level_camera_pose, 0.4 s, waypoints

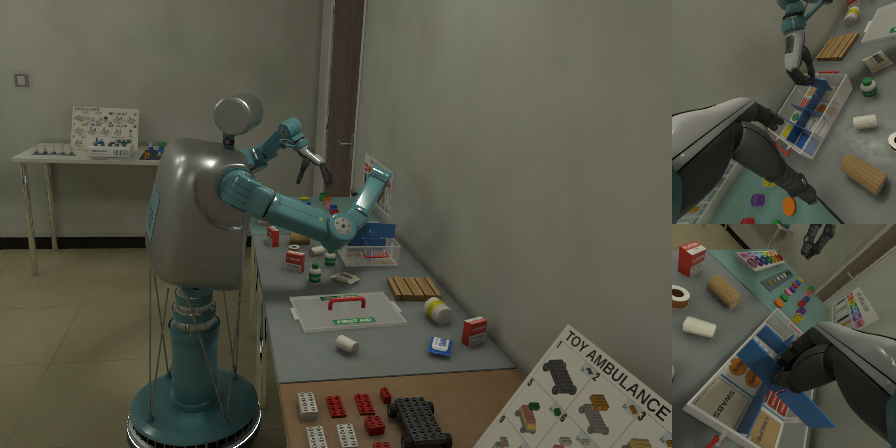R 132 566 1820, 0 100 0, -20 0 98, 0, tips 15 39 124, 21 53 125, 4 52 126. L -56 465 1982, 0 100 0, -98 1 20, 96, tips 15 12 123, 21 -106 124, 4 -106 125. Base. Camera 1482, 2 30 95, 100 -7 0
R533642705500600500480500598000t500500500i500500500m500500500 L486616746500600500402501520096t500500500i500500500m500500500 B500500500

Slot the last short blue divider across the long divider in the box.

R533646704511599508477495597000t500509497i499495498m500494497
